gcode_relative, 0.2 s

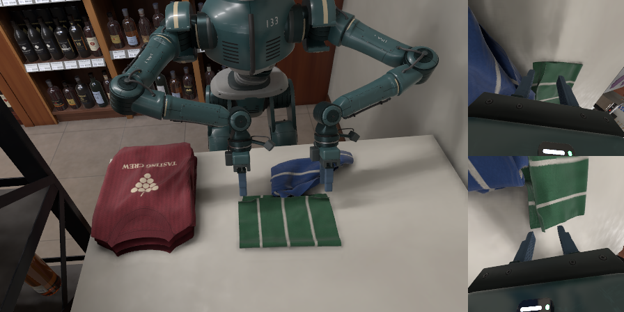R 455 -59 861, 47 -1 -88, 88 0 47, 45. L 462 185 860, 47 0 -88, 88 -1 47, 45. Base. Camera 1081 -65 1678, -68 -1 -73, 5 100 -6

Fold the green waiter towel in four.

T1 G91 G1 X-1.2 Y0.1 Z7.3 A0.1 B1.6 C0.0 S45.4
T2 G91 G1 X-2.0 Y-0.7 Z7.8 A0.2 B0.8 C0.0 S45.2
